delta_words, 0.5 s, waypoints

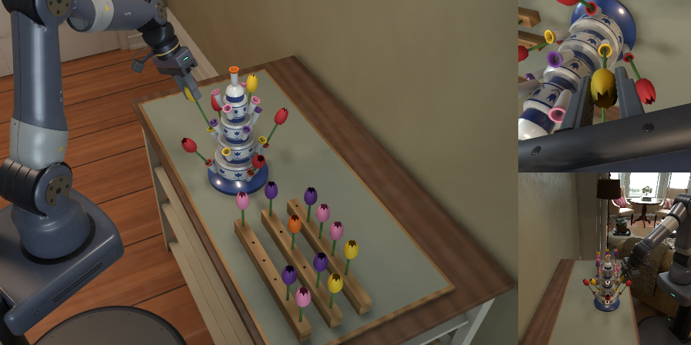R -172 816 1114, 39 91 -14, -68 38 63, 25. Base. Camera 1075, 0 70 71, 100 0 0

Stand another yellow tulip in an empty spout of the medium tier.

R right 8 down 20 near 2 tipaway 0 close 2 B500500500
